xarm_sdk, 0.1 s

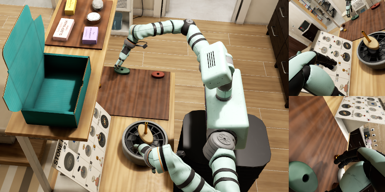R 561 -346 88, 37 -13 -92, 34 94 1, 64, tips 13 1 105, 20 77 106, 5 78 105. L 380 350 312, 0 0 -100, -65 76 0, 81, tips 13 10 103, 18 -89 104, 3 -90 105. Base. Camera 389 893 1345, 1 -63 -78, -100 -7 4
right.set_servo_cartesian([561.3, -345.8, 87.6, 179.6, 23.2, 160.2])
right.set_gripper_position(674)
right.move_thumb(12.7, 1.0, 104.7)
right.move_index(20.3, 77.3, 105.5)
right.move_middle(5.5, 77.7, 105.0)
left.set_servo_cartesian([380.2, 350.3, 311.8, -179.8, 0.2, -139.7])
left.set_gripper_position(850)
left.move_thumb(12.7, 10.3, 103.3)
left.move_index(17.8, -89.0, 104.3)
left.move_middle(3.4, -89.5, 105.2)
base.move(0.0, 0.0, 0.0)

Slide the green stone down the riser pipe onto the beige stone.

right.set_servo_cartesian([566.7, -361.3, 80.4, 180.1, 25.8, 161.8])
right.set_gripper_position(676)
right.move_thumb(12.7, 0.9, 104.7)
right.move_index(20.3, 77.5, 105.5)
right.move_middle(5.4, 77.4, 105.8)
base.move(0.0, 0.1, 0.0)
